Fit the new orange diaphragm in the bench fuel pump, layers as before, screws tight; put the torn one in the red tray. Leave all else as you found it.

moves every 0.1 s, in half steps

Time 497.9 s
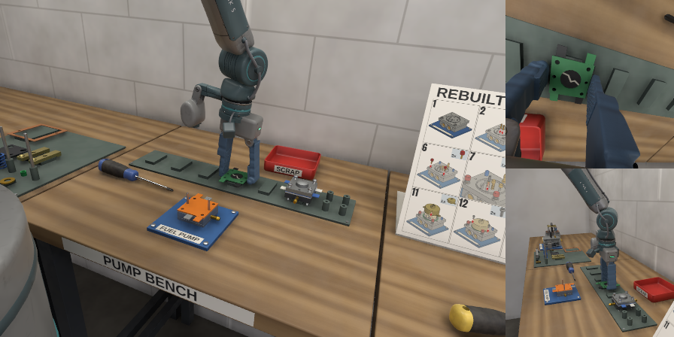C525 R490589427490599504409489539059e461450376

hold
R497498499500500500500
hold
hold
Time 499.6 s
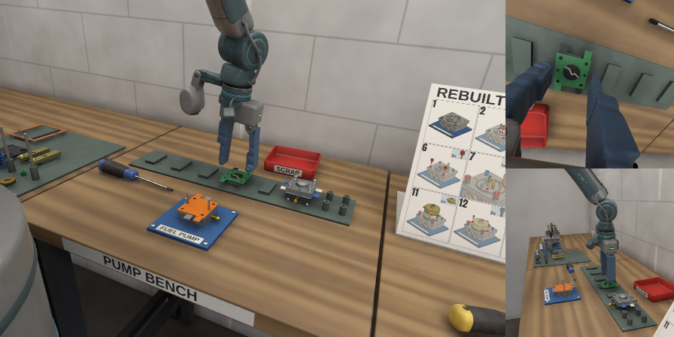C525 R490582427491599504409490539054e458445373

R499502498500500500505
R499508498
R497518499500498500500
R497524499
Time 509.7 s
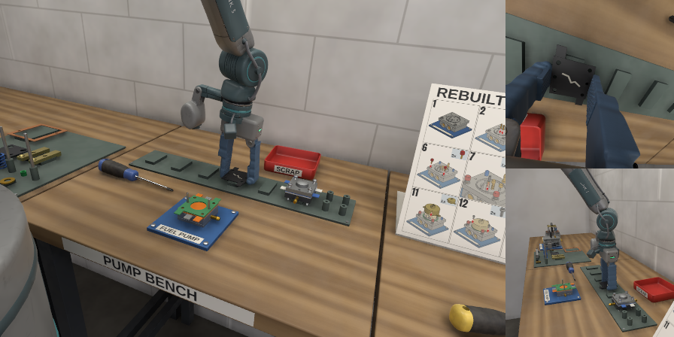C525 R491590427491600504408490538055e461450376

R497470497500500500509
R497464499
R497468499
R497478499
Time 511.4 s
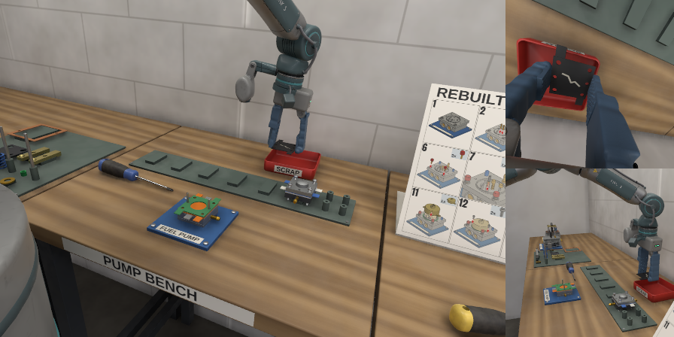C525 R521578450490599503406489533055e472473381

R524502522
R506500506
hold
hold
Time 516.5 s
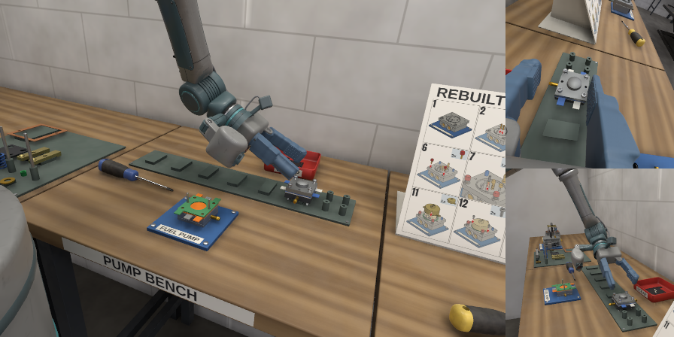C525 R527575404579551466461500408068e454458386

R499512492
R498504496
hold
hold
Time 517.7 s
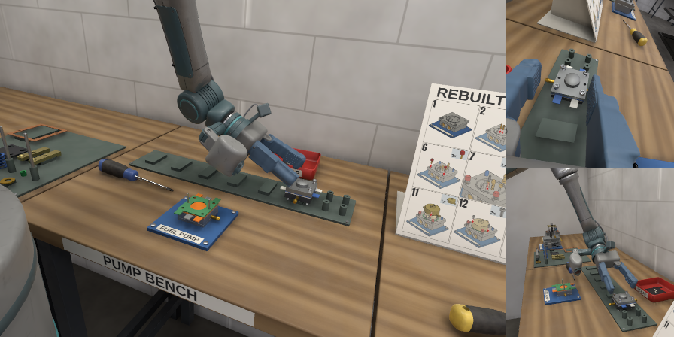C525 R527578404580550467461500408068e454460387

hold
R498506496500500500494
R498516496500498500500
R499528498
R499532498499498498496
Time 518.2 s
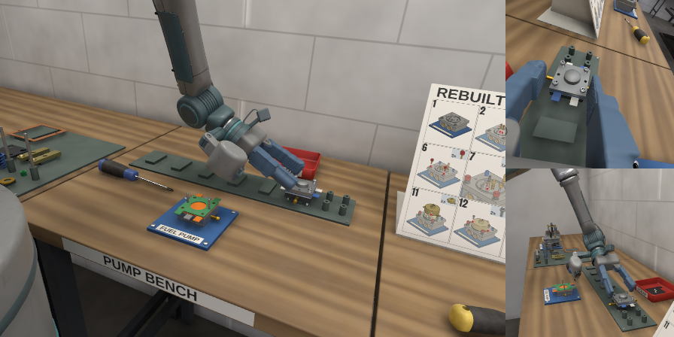C525 R528581403580550467462500408062e455462388

R499530498
R499520498500498500500
R499510498
R499502498
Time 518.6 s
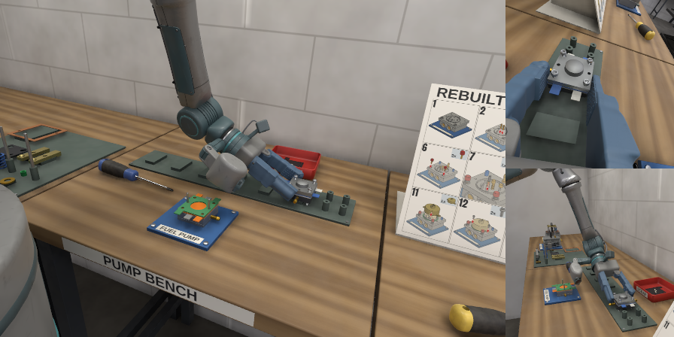C525 R528586403580550468463500407058e456466389

hold
R498496501500500500496
hold
hold
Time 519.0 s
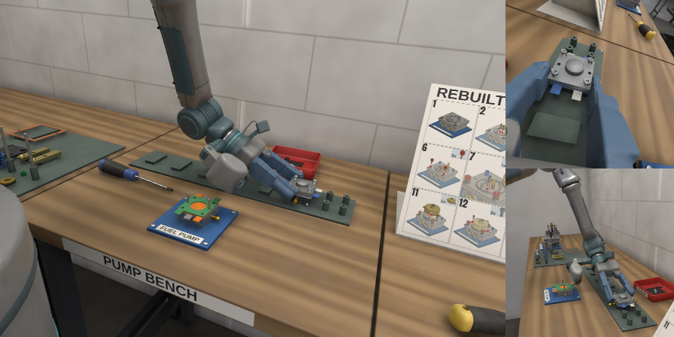C525 R528586403580550468463500407056e456467389

hold
R499498498500500500490
hold
hold
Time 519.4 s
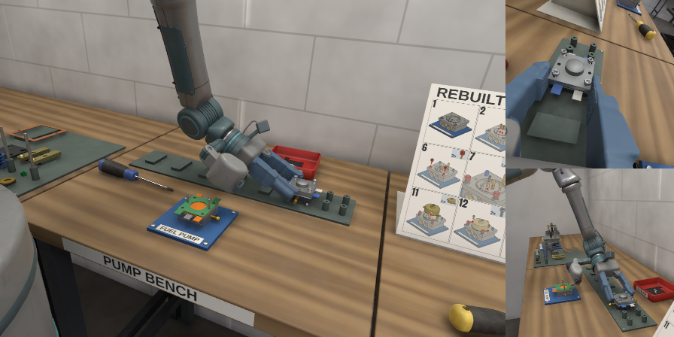C525 R528586403580550468463500407055e456467389

R499496498
R499492498
R497486497
R497480497
R497476499
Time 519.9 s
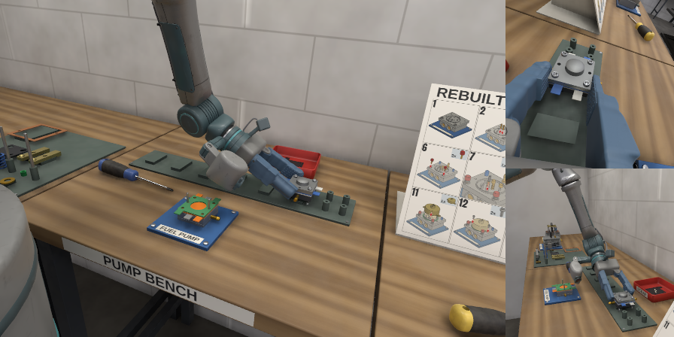C525 R528585403580550468463500407055e456465389

R497474499
R497476499
R497480499
R499488498
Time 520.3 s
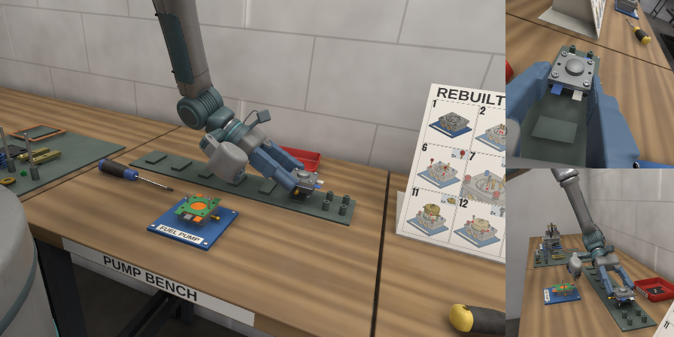C525 R528581403580550468463500407055e455462387

R499492498
hold
hold
hold
R490490497500506500500
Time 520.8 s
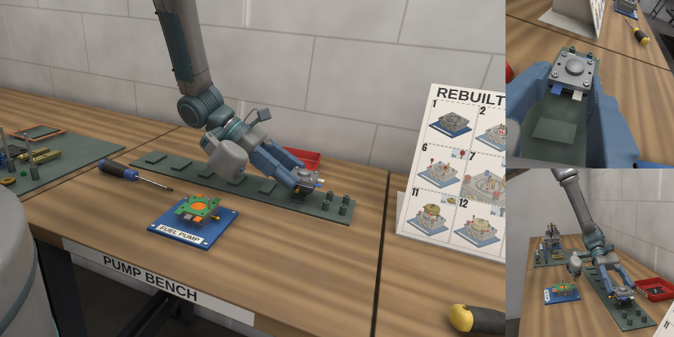C525 R528580403580550468463500407055e455461387

R481480495500512500500
R466468490500522500500
R454462483500532500500
R439460478500546500500
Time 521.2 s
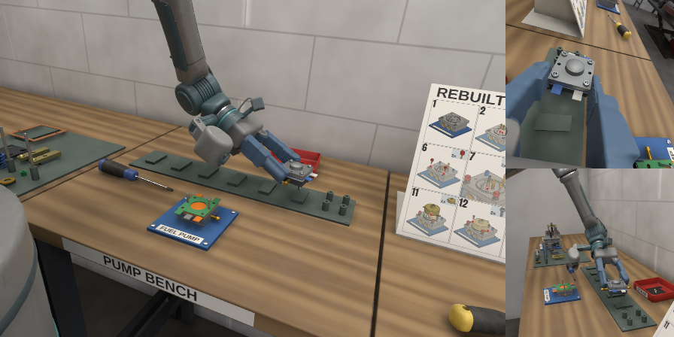C525 R521574401573550454447500415055e452459387

R429466476500558500500
R423478475500566500500
R421490475498570501500
R421496476499572501500
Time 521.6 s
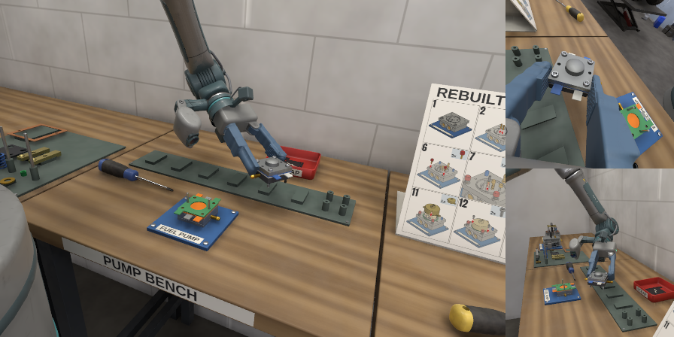C525 R506570396545550426414500448055e450461390

R420496477499574502500
R420498476500576500500
R420498479500576500500
R422498481500574502500
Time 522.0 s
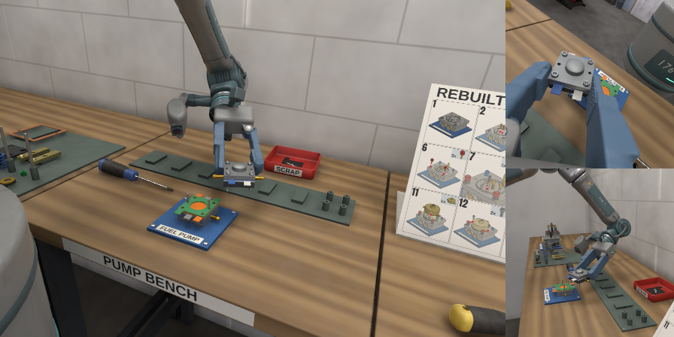C525 R492570392507550414400500491055e455467390

R425498484500568502500
R434506487500558502500
R444512488498546500500
R461516490498532500500
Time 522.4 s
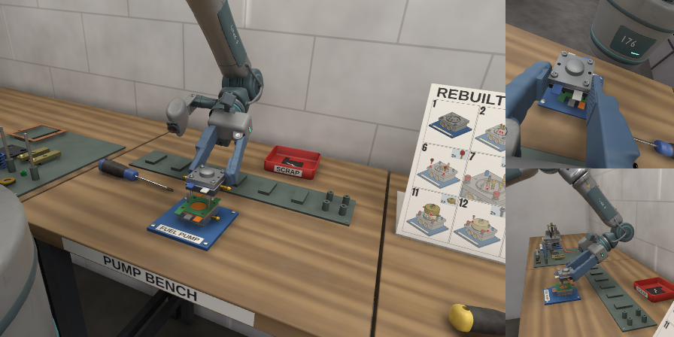C525 R478572389470550419406499535055e461469387

R475516493500518500500
R488510496
R495506498
R497502499
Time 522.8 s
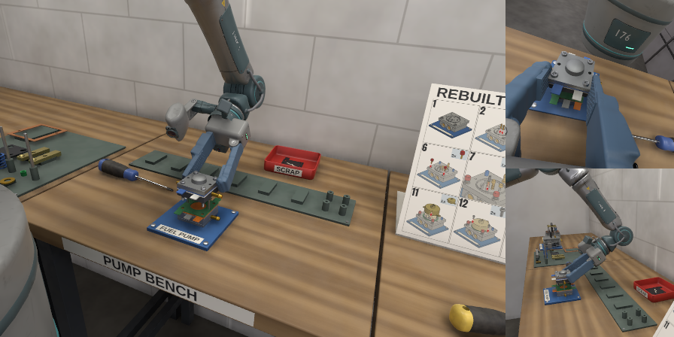C525 R476575389465550421408499539055e463470387

hold
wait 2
R497498499
R497502497498500501500
R497504497
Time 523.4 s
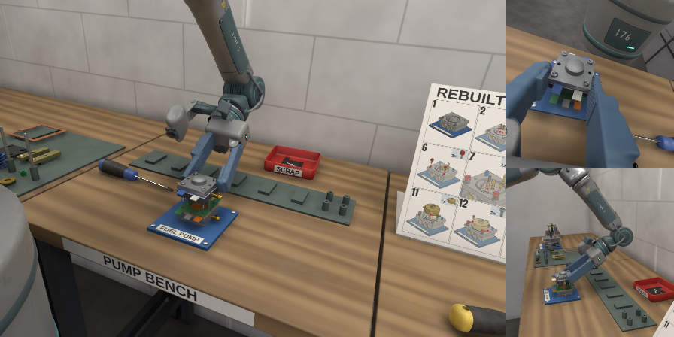C525 R476575389465550421408499539055e463471387

R497504497497498499500
R497504499
R497506499
R497506499
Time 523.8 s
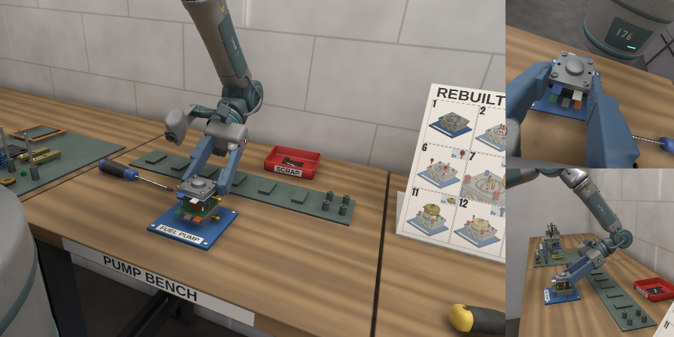C525 R475577389466549420408500539055e463472388

R497508499
R497508499
R497508499
R499508498
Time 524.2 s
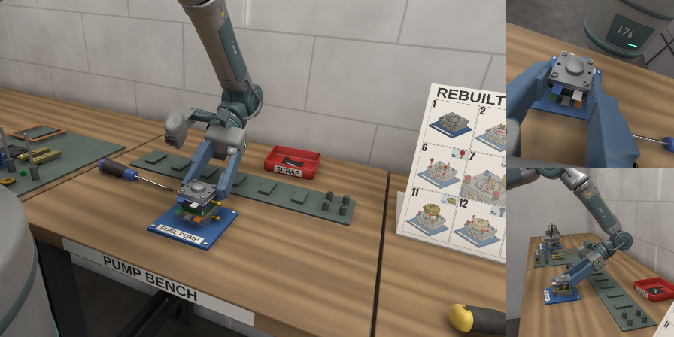C525 R475579389466549420408500539055e463474388

R499506498
R499504498
R497502499
hold
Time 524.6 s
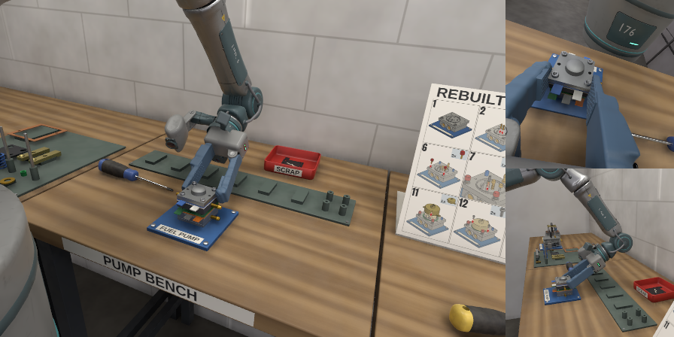C525 R475580389466549420408500539056e463475389

R497498499
hold
hold
R499496498
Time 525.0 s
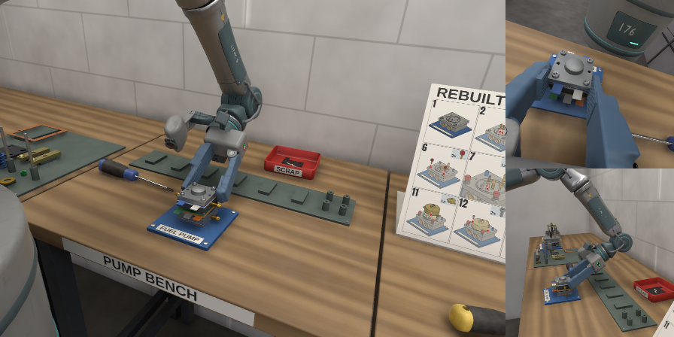C525 R475581389466549420408500539056e463475389

hold
hold
hold
hold
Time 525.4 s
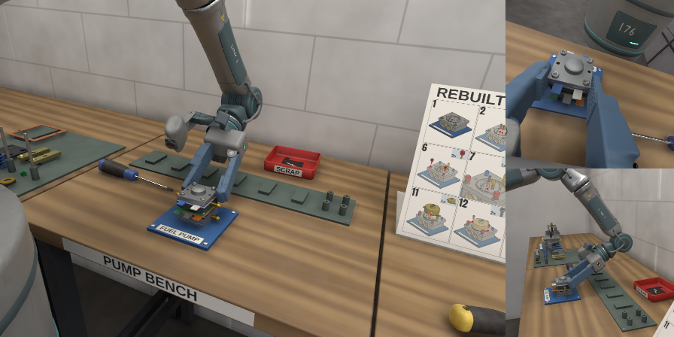C525 R475581389467549420408501539056e463475389

hold
hold
hold
hold
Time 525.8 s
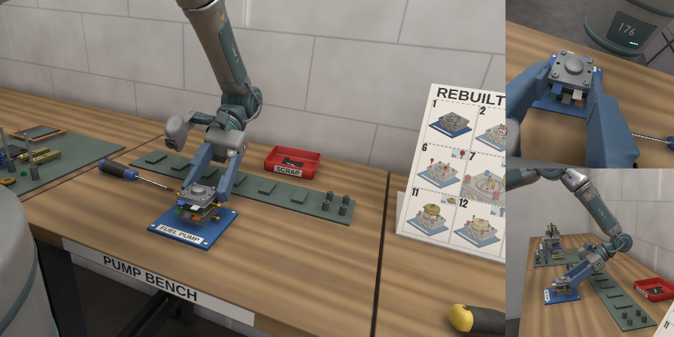C525 R475581389466549420408500539056e463475389

hold
hold
hold
hold
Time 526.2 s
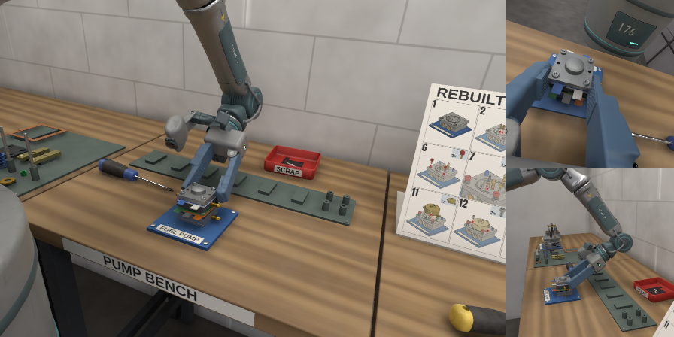C525 R475581389466549420408500539056e463475389

hold
hold
hold
hold
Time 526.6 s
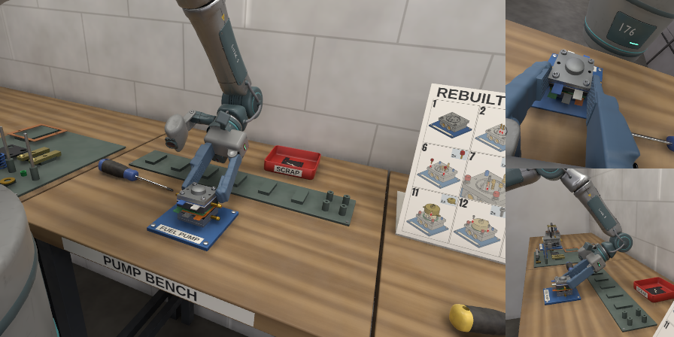C525 R475580389466550420408500539055e463475389

hold
hold
hold
hold
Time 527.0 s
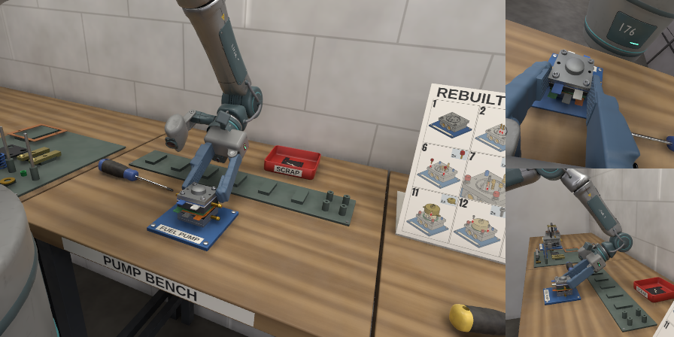C525 R475580389466550420408500539055e463475389

hold
R497498497501500502510
R497498497501500502509
hold
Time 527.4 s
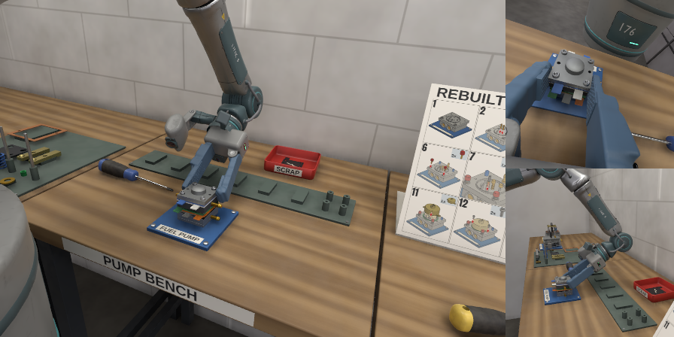C525 R475580389466550420408500539055e463474389

hold
hold
hold
hold
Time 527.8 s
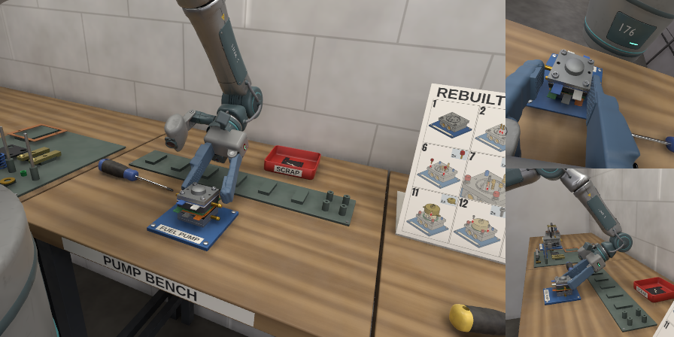C525 R475580389466550420408499539064e463475389

R497498499
hold
hold
R496498499
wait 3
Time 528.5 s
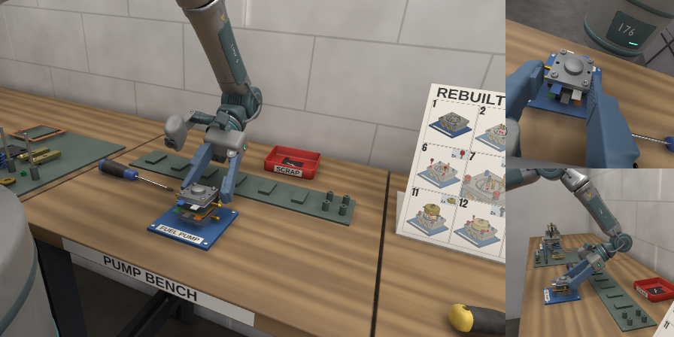C525 R475581389466550420408499539064e463475389

hold
hold
hold
hold
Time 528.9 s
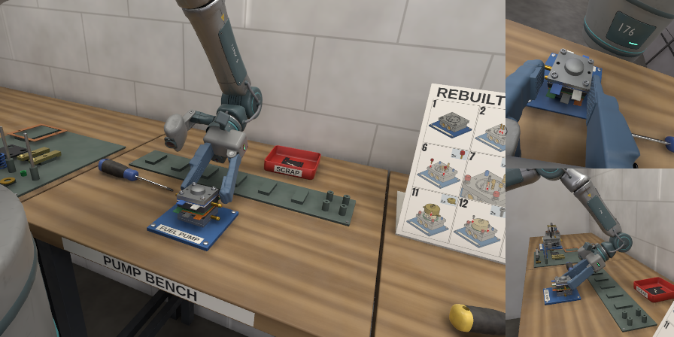C525 R475581389466550420408499539064e463475389

hold
hold
hold
hold
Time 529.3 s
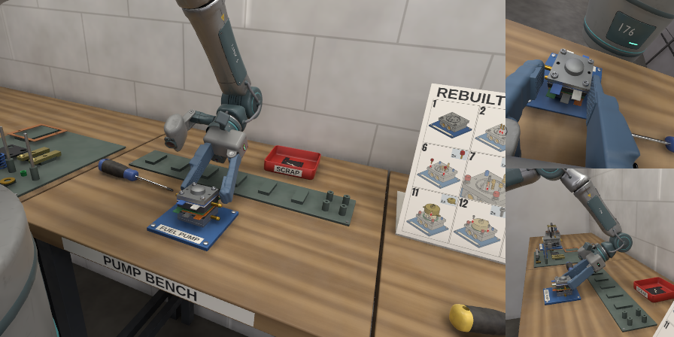C525 R475581389466550420408499539064e463475389

hold
hold
hold
hold
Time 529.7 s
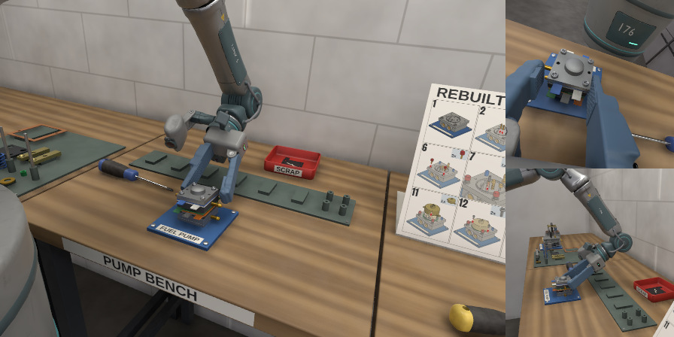C525 R475581389466550420408499539064e463475389

hold
hold
hold
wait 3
R499498498
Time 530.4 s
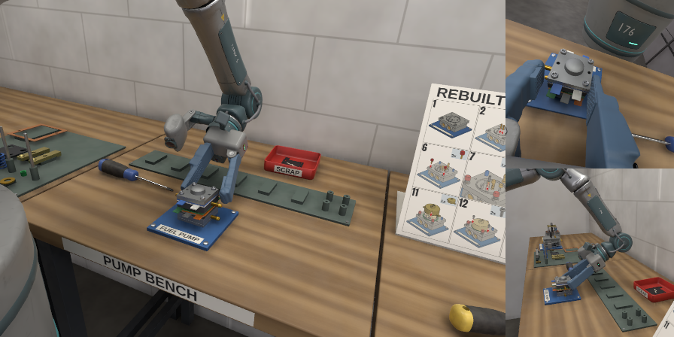C525 R475581389466550420408499539064e463475389

R499498498499502498500
R502498499
hold
hold
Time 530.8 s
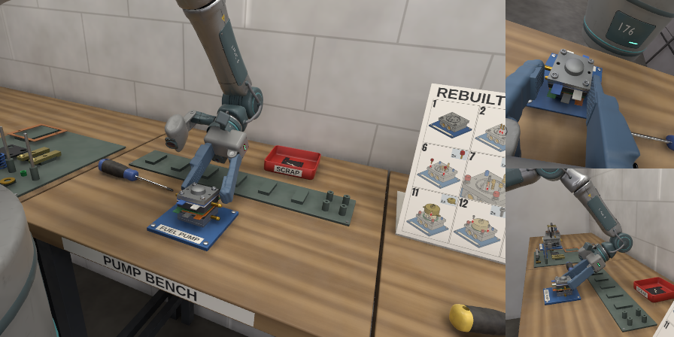C525 R475581389466549420408500539064e463475389

R501498497
hold
R499498498
hold
R497498499
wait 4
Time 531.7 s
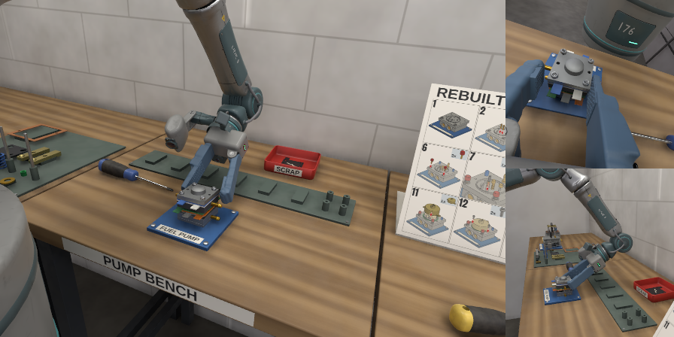C525 R475581389466549420408500539064e463475389

hold
hold
hold
hold
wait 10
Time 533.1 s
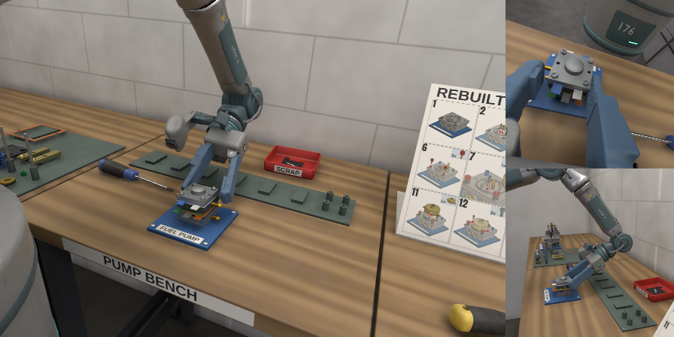C525 R475581389466550420408500539064e463475389

hold
hold
hold
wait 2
R497492499
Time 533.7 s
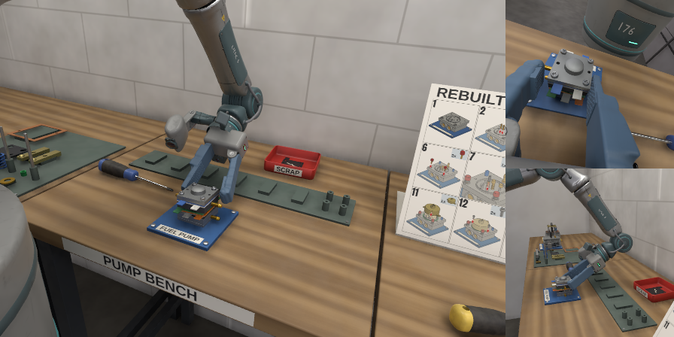C525 R475581389466550420408500539064e463475389

R497486499
R497470499
R496456500502498499482
R485450506510486498500
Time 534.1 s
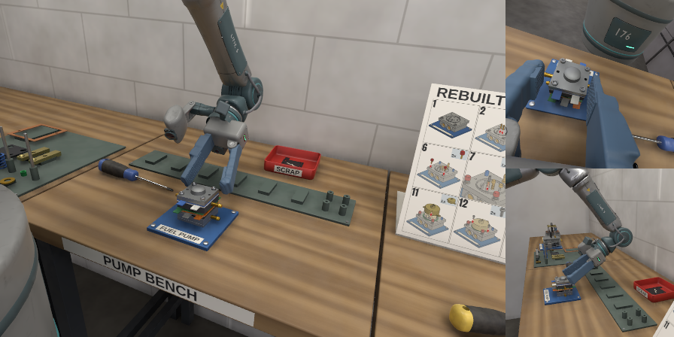C525 R475574389467551420408500538060e462471388

R473454513520470497500
R453470524534448493500
R439486536546430494500
R428498545555420500500
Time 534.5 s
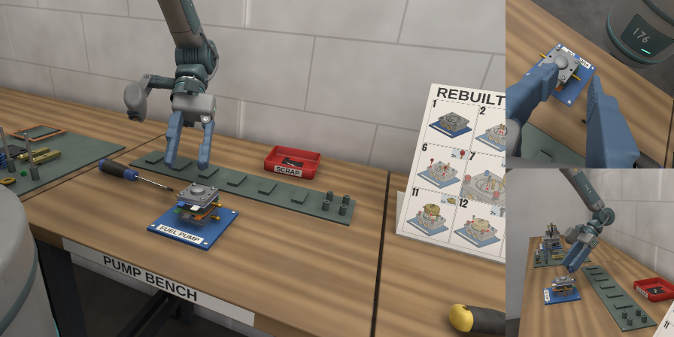C525 R465570396499571430400497498046e446452386

R427502549558416507500
R425504550558416516500
R420504552557416525500
R415504555551418532500
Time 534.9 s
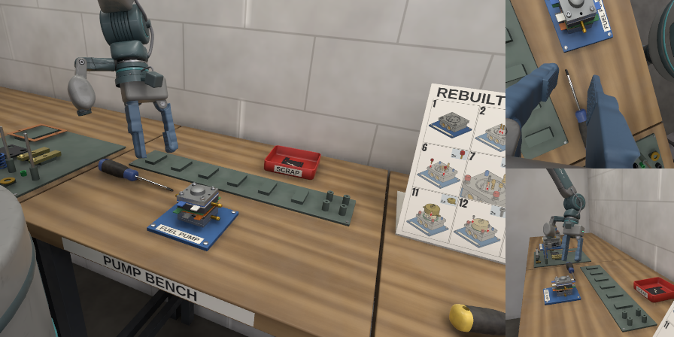C525 R449571406519593470420497440046e426432375

R410502556545420537500
R407506556536428538500
R407510551527442535500
R425518543517464522500
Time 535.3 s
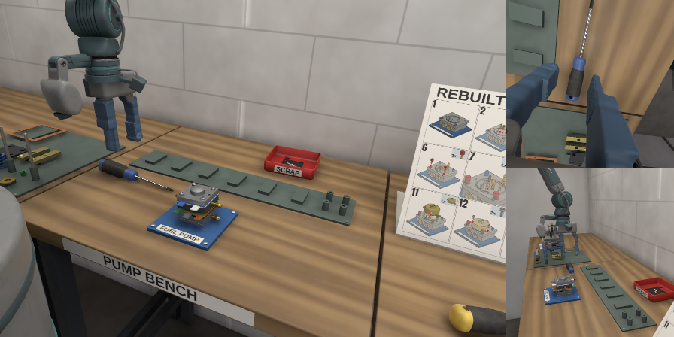C525 R430572417504600497457499410046e420426369

R449522528508484512500
R473518514502496505500
R491512504
hold
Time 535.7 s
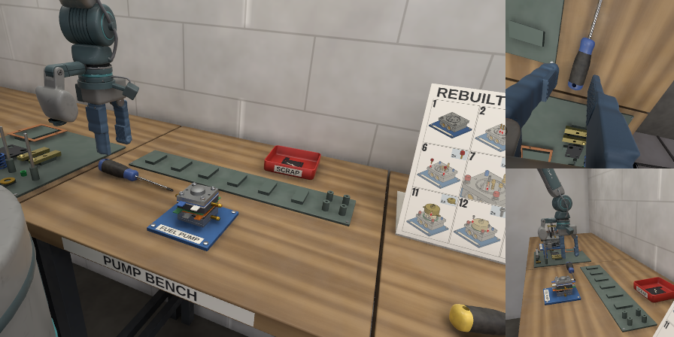C525 R425576420501600499461500408046e418428372

R503502497
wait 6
R501498497
hold
hold
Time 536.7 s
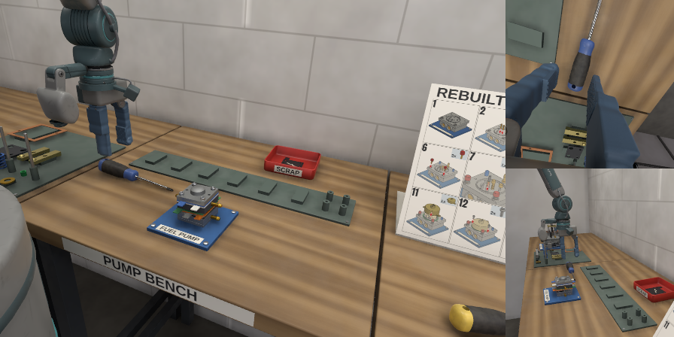C525 R425577420501600499461500408046e419429373

R502512499501502502500
R500530500
R500546500501502502500
R500552500502502499500
